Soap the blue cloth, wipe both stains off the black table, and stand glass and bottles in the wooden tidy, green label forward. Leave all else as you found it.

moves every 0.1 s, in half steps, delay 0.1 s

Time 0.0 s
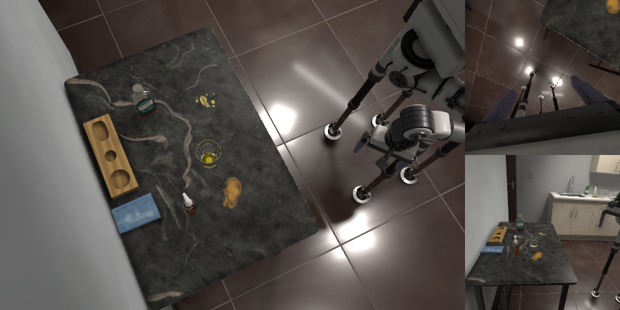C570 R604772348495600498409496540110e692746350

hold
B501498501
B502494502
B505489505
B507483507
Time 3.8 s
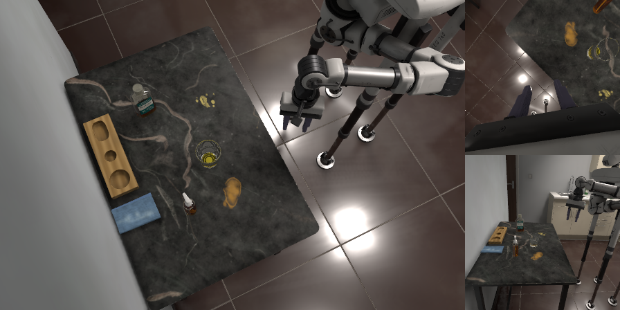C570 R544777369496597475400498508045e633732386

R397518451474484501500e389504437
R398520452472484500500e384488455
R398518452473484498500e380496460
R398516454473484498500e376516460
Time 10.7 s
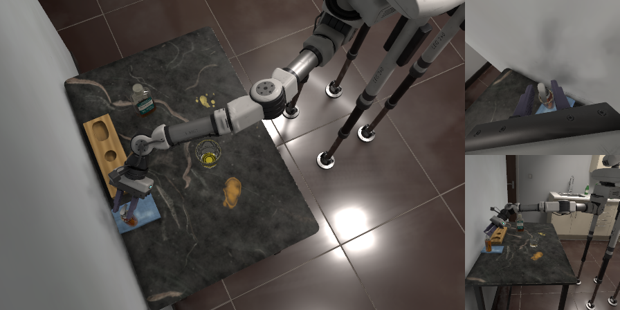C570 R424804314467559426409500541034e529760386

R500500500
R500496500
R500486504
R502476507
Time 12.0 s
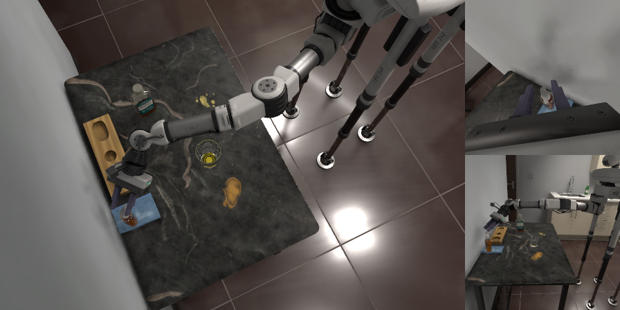C570 R424797315467559426409500541034e530756386

hold
hold
hold
hold
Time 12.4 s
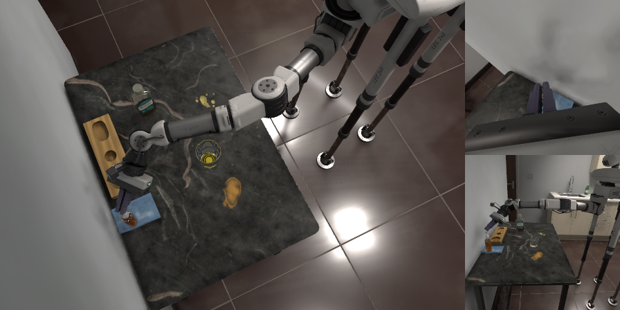C570 R425797315467559426409500541000e530756386

hold
R500504500
R500516500
R500532500
R500542500
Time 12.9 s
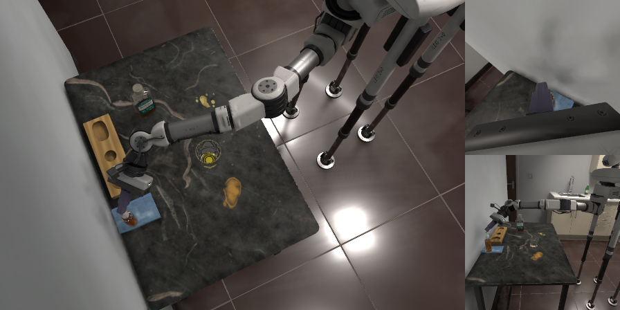C570 R425800315467559426409500541000e530758386

R500550500
R500558500
R499562502
R500558500
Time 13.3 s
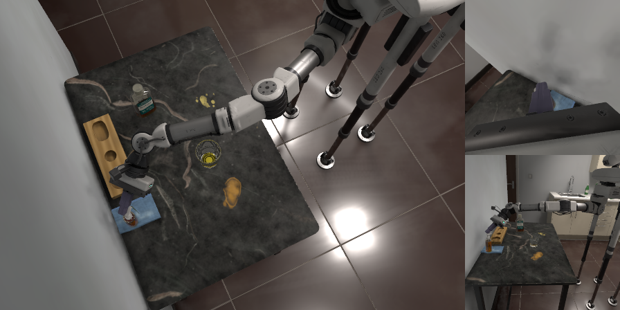C570 R425803315466556425409500541000e530760385

hold
hold
hold
hold
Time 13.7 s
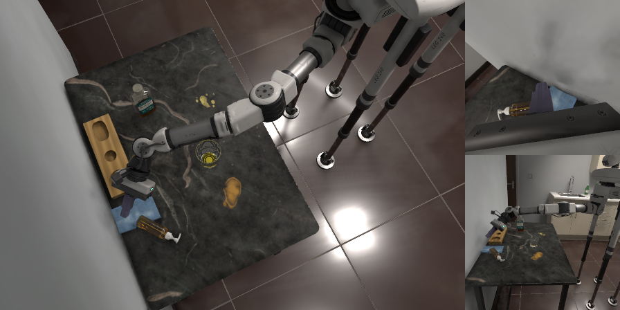C570 R425809315467559426409500541000e529762385

hold
R500504500
R500502500
hold
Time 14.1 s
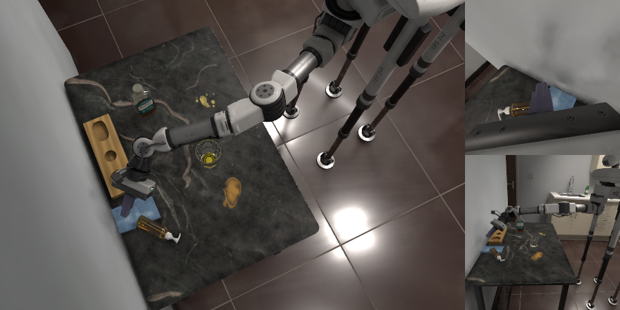C570 R425810315467559426409500541000e529763386

hold
hold
hold
hold
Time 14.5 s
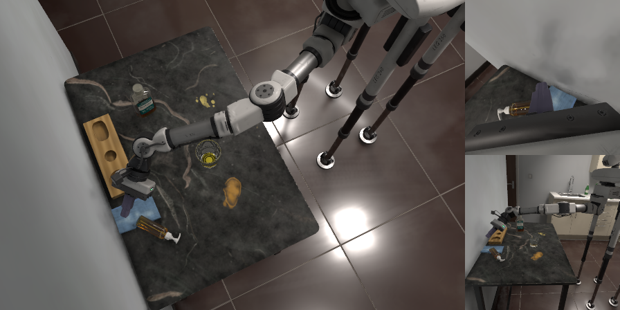C570 R425810315467559426409500541000e529763386

hold
hold
hold
B501504501
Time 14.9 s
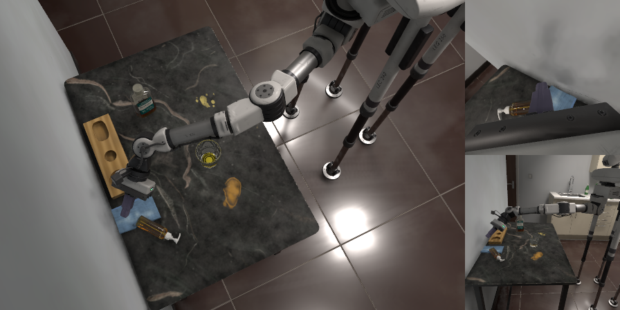C570 R425810315467559426409500541000e529763386

B503511502
B505519503
B508527504
B510533506
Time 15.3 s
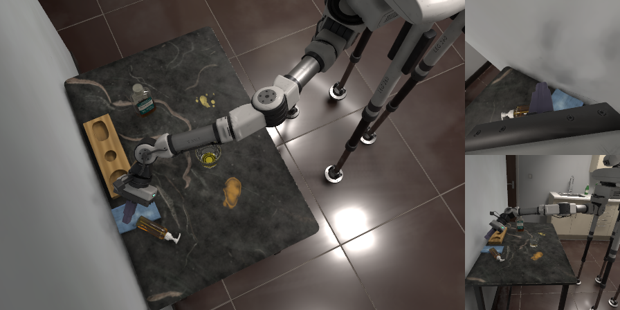C570 R428810306468559426408500540000e532763378

B511537507
B511540507
B512541507
B512539507
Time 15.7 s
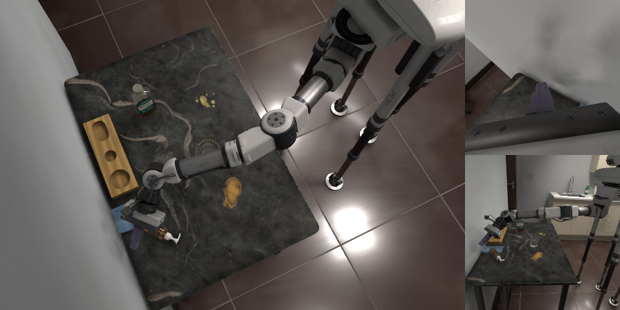C570 R437810283469559425408500538000e538763360

B511536507
B509531505
B507524504
B504516503
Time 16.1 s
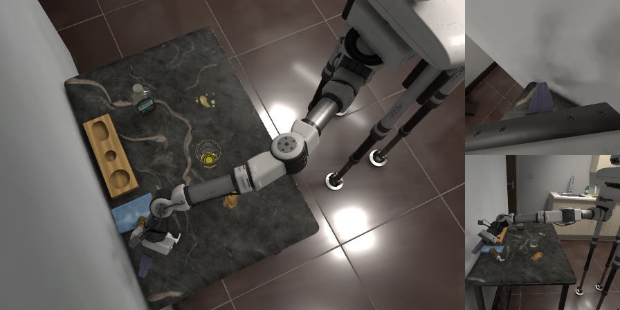C570 R443810268470559425407500537000e543763345

B502508502
hold
hold
hold
